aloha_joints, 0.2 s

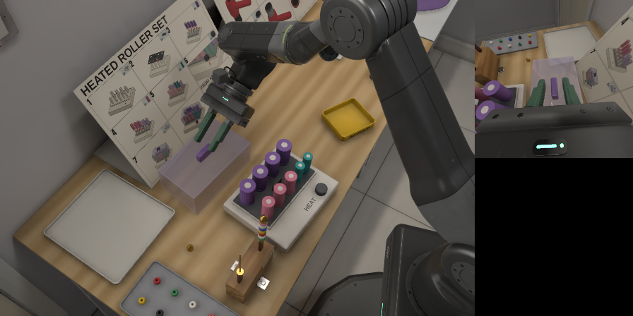R joints 33 58 64 55 78 60, 611 -190 129, 34 73 -59, 91 -42 0, 32. Torso joints 468. Base. Camera 382 358 943, 15 -53 -83, -96 -27 0
[0.574, 1.010, 1.114, 0.956, 1.355, 1.043, 0.29, 0.468, 0.000, 0.000, 0.000]

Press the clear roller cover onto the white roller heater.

[0.562, 1.035, 1.121, 0.967, 1.328, 1.021, 0.29, 0.468, 0.000, 0.000, 0.000]
